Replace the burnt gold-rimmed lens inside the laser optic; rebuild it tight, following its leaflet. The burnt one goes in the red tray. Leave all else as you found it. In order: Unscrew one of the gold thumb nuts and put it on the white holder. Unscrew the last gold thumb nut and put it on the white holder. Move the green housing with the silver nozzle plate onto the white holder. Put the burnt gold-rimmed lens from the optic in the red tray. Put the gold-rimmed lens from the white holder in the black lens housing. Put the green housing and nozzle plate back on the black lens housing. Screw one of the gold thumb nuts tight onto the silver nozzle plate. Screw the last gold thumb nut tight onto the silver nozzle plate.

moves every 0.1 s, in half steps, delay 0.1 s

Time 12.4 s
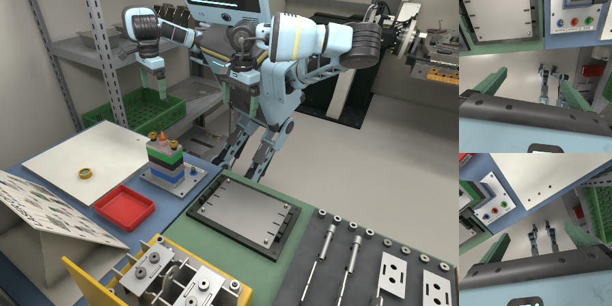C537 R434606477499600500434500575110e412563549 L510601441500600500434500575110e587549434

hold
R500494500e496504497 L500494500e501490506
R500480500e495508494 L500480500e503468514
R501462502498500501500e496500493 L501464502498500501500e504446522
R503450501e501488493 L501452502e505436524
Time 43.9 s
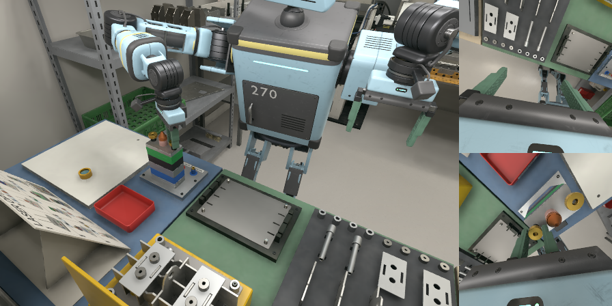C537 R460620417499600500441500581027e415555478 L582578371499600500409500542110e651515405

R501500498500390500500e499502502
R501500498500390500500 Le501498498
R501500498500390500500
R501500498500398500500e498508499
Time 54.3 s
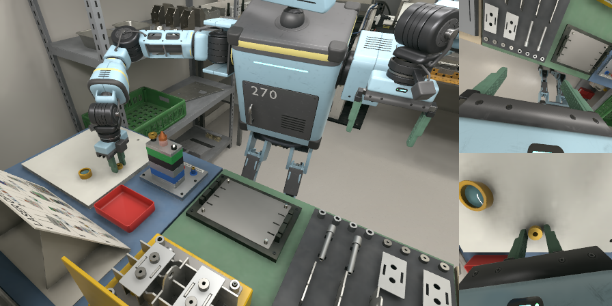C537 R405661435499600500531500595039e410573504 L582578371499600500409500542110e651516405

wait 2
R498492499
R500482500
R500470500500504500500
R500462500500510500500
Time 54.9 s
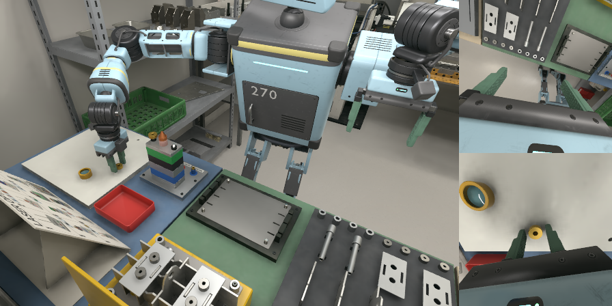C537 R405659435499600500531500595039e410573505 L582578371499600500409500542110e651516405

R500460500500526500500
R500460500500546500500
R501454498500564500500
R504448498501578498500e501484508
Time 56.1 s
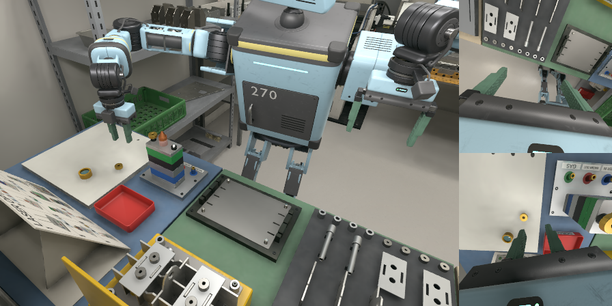C537 R416628433500600500594500466039e410566509 L582578371499600500409500542110e651516405

R547456491501596498500e501480483
R547456491501598498500e501482483
R547452491500600500500e502478481
R549452492501600498500e502476478
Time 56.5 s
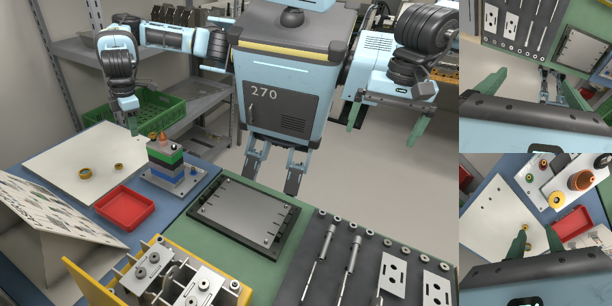C537 R427618431499600500547500412039e411561506 L582579371500600500409500542110e651516405

R547456491501596498500e504476478
R546458490500592500500e506474476
R539462490500584500500e505474481
R532474495501572498500e504480485
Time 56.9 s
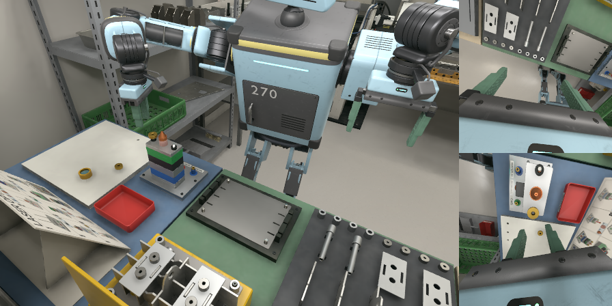C537 R437607429499600499477499403039e412556501 L582578371500600500409500542110e651516405

R520492498500558500500
R508514499500550500500
R503526500501534498500
R501528498501514498500
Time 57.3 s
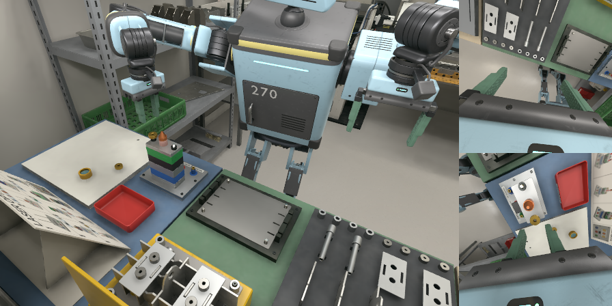C537 R442606428499600500435499424039e412553499 L582578371499600500409500542110e651516405

R500524500500504500500
R500520500
R500512500
hold
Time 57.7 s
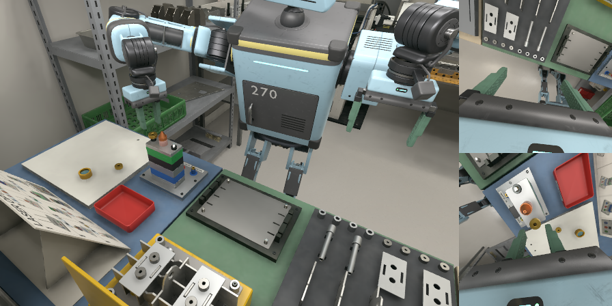C537 R442611428499600500430500429039e412555498 L582578371499600500409500542110e651516405

hold
R500506500
R500512500
R499524502
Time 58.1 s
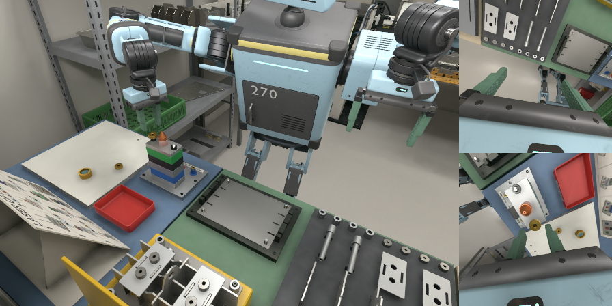C537 R442612428499600500430500429039e412555498 L582578371499600500409500542110e651516405

R499532502
R500534500
R500530500
R502524501
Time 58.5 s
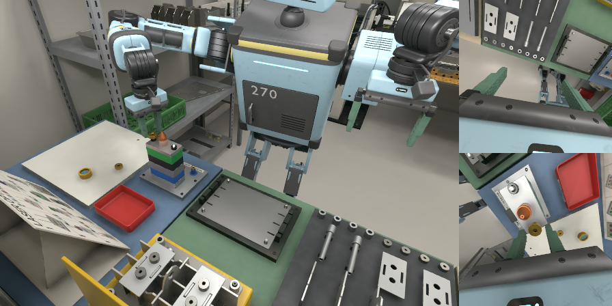C537 R442619428499600500430500429039e411558498 L582578371499600500409500542110e651516405

R499516502
hold
hold
hold
R501500498498498499461
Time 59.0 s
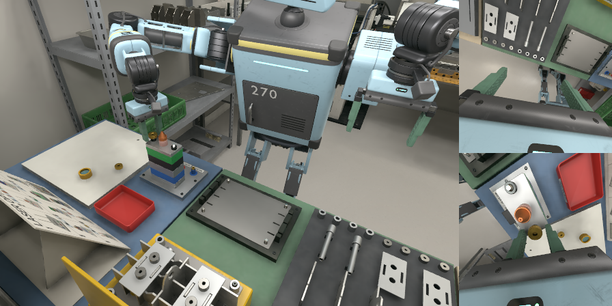C537 R442622428499600500430500429039e411559498 L582578371499600500409500542110e651516405

R501500498498488499500
R502500501500452500500e501492498
R500500500500414500500
R500500500499398502500
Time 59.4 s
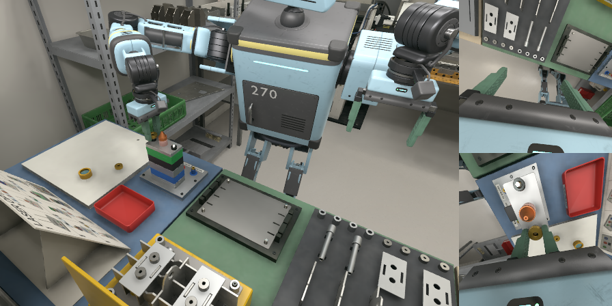C537 R442622428500600500450500413026e411559498 L582578371499600500409500542110e651516405

R500500500499394502500
R500500500500392500500e499500502
R500500500500392500500
R500500500500394500500
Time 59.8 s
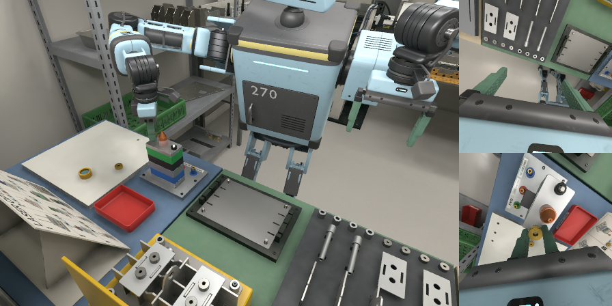C537 R442622428500600500528500404026e411559498 L582578371499600500409500542110e651516405

R500500500500394500500e499502502
R500500500500394500500
R500500500498394499500
R500500500498394499500e499500504
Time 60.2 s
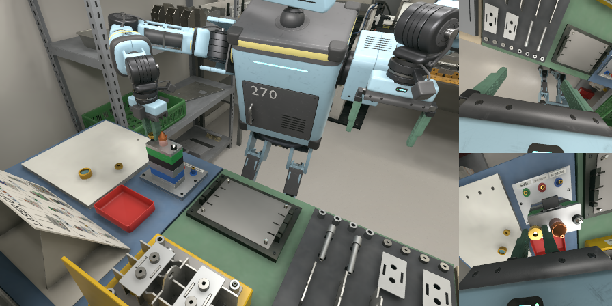C537 R442622428500600500589500454026e411560498 L582578371499600500409500542110e651516405

R500500500498392499500
R500500500500394500500
R500500500500394500500e500498500
R500500500498392499500
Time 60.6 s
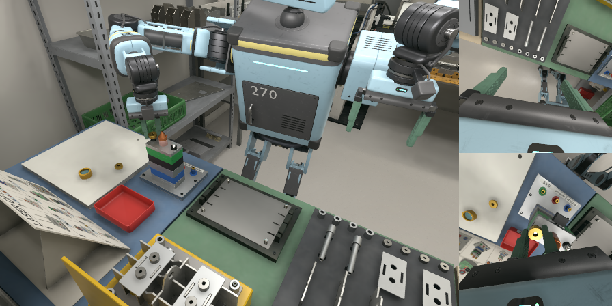C537 R442622428500600500595500532026e411561498 L582578371499600500409500542110e651516405

R500500500498392499500
R500500500500394500500
R500500500500394500500e500496500
R500500500500394500500
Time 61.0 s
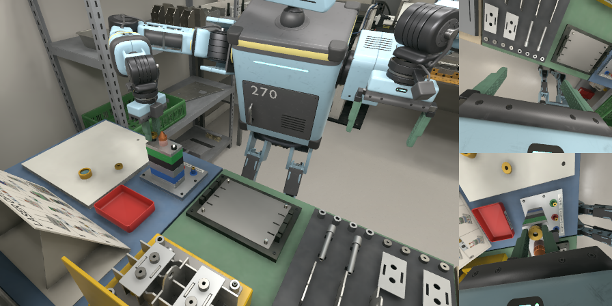C537 R442622428500600500542500591026e411561498 L582578371499600500409500542110e651516405

R500500500499394502500
R500500500498394499500
R500500500498392499500e499500504
R500500500500392500500
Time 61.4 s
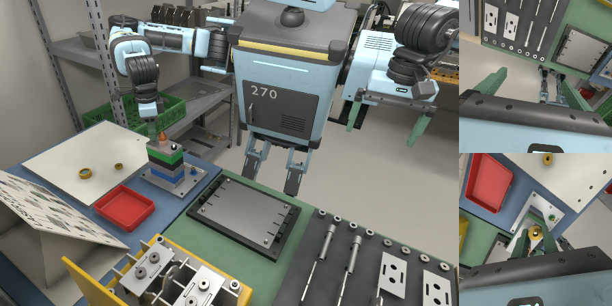C537 R442621428500600500463500593026e411562498 L582578371499600500409500542110e651516405

R500500500499394502500
R500500500497394500500
R500500500500394500500e500498500
R500500500500394500500
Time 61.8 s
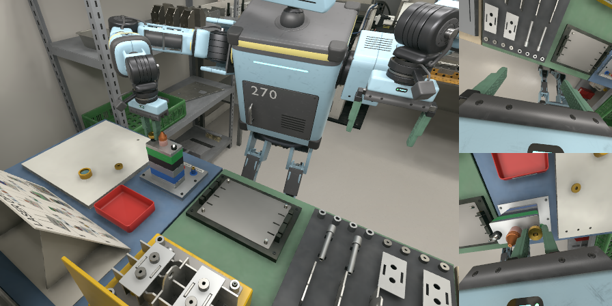C537 R442621428500600500407500537026e411562498 L582578371499600500409500542110e651516405

R500500500500400500500
R500500500500438500500
R500500500500478500500
hold
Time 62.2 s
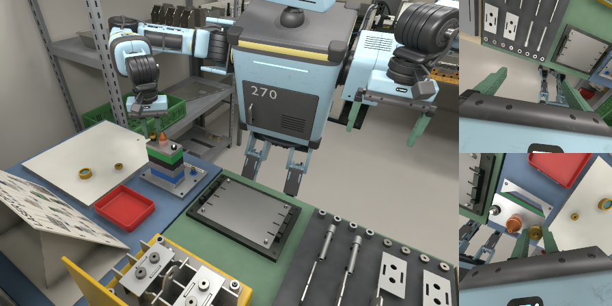C537 R442621428500600500402500480026e411562498 L582578371499600500409500542110e651516405

hold
R500500500500548500510e501494498
R500500500500594500506
R500500500500608500500
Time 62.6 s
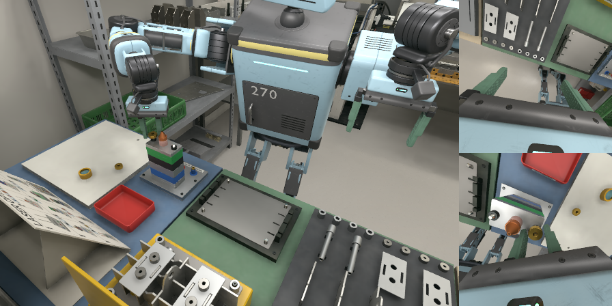C537 R442621428500600500400500504035e411562498 L582578371499600500409500542110e651516405

R500500500500608500500e501494498
R500500500500610500500
R500498500500610500500
R500500500501610498500
